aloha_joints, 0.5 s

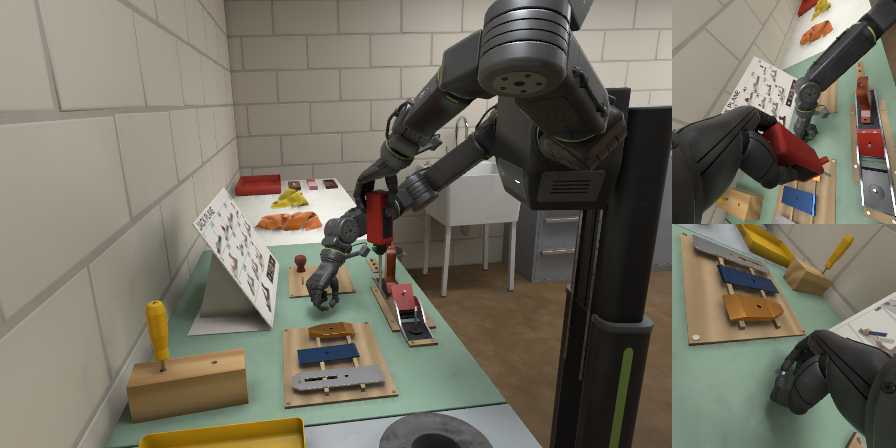R joints 48 18 -68 71 63 -46 -8, 542 15 863, -11 8 -99, 61 79 0, 2, tips 15 28 90, 15 48 91, 5 36 58, -8 35 51, -18 34 46. L joints 130 51 -128 136 73 -43 56, 413 104 1138, -2 -2 -100, -79 61 1, 35, tips 5 -15 104, 19 -61 105, 4 -64 106, -10 -63 103, -24 -58 92. Torso joints 829. Base. Camera 415 1001 1357, 10 -96 -27, -100 -9 -3
[2.267, 0.886, -2.234, 2.379, 1.269, -0.743, 0.976, 0.44, 0.005, -0.015, 0.104, 0.019, -0.061, 0.105, 0.004, -0.064, 0.106, -0.010, -0.063, 0.103, -0.024, -0.058, 0.092, 0.832, 0.321, -1.192, 1.244, 1.097, -0.804, -0.133, 0.02, 0.015, 0.028, 0.090, 0.015, 0.048, 0.091, 0.005, 0.036, 0.058, -0.008, 0.035, 0.051, -0.018, 0.034, 0.046, 0.829, 0.000, 0.000, 0.000]

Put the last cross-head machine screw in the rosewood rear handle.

[2.270, 0.886, -2.233, 2.380, 1.272, -0.744, 0.975, 0.25, 0.014, -0.058, 0.085, 0.017, -0.037, 0.096, 0.004, -0.048, 0.100, -0.010, -0.057, 0.102, -0.023, -0.058, 0.091, 0.839, 0.327, -1.188, 1.261, 1.095, -0.818, -0.120, 0.00, 0.015, 0.030, 0.089, 0.016, 0.046, 0.091, 0.005, 0.036, 0.057, -0.008, 0.035, 0.051, -0.018, 0.034, 0.046, 0.829, 0.000, 0.000, 0.000]
